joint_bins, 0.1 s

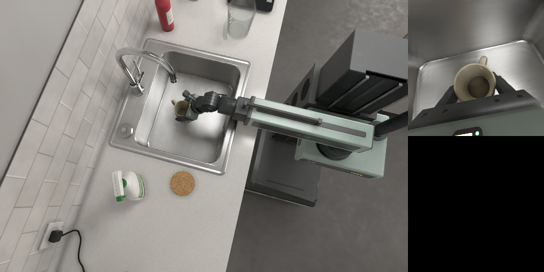R joints 90 28 0 -56 0, 53 -692 791, 0 -56 -83, -100 0 0, 78. Torso joints 502. Camera 431 -469 1979, -23 -7 -97, -26 97 -1

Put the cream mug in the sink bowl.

128 128 128 128 128 246 128
